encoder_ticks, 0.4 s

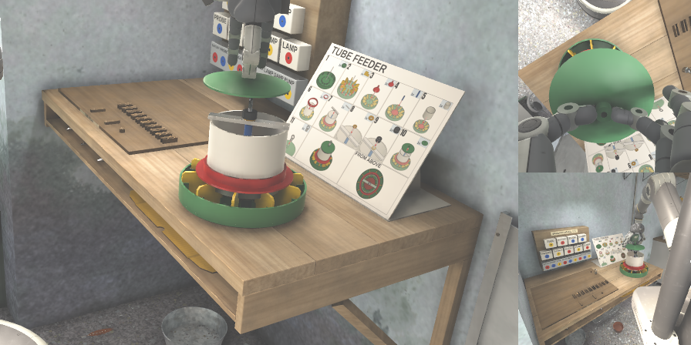R joints -17 36 -26 77 -6 85 -128, 689 20 1108, -1 5 -100, -5 100 5, 18, tips 0 -23 157, 30 94 176, 0 18 159, -30 94 176. Torso joints 801. Camera 703 -1223 1433, 2 92 -40, 100 2 10
1853,2457,1755,2924,1982,3012,590,18,0,-23,157,30,94,176,0,18,159,-30,94,176,801

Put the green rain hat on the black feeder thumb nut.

1893,2482,1779,2902,1983,3001,505,3,0,-14,153,30,94,176,0,5,153,-30,94,176,801
